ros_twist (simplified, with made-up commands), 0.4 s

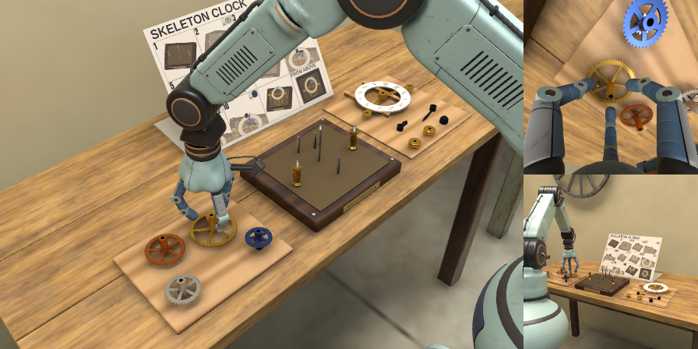R 531 101 56, 0 0 -100, 0 100 0, 53, tips 0 -36 146, 29 17 146, -29 17 146. Base. Camera 60 620 758, 42 -62 -66, -84 -54 -3

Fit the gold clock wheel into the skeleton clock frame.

twist: {linear: {x: 0.001, y: 0.001, z: -0.014}, angular: {x: 0.00, y: 0.00, z: 0.00}}
gripper: {position: 0.042}
thumb: {thumb_x: 0.000, thumb_y: 0.008, thumb_z: -0.001}
index: {index_x: -0.004, index_y: -0.002, index_z: 0.000}
middle: {middle_x: 0.004, middle_y: -0.003, middle_z: 0.000}
cmd_vel: {linear: {x: 0.000, y: 0.000}, angular: {z: 0.000}}
